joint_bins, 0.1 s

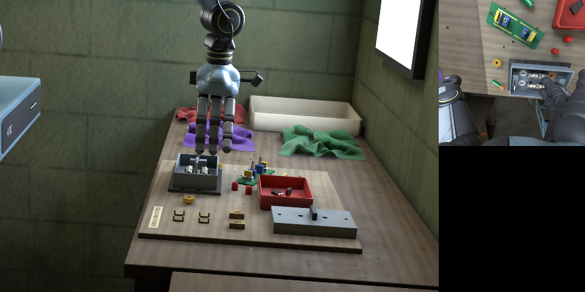R joints -52 36 -16 110 23 34 113, 547 410 910, 1 7 -100, -7 -100 -8, 152, tips 0 -112 164, 30 126 155, 0 75 179, -30 75 178. Torso joints 518. Camera 444 -1261 1326, 7 96 -26, 100 -5 7

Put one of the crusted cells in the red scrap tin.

128 131 129 128 130 125 128 255 128 128 128 128 128 128 128 128 128 128 128 128 128
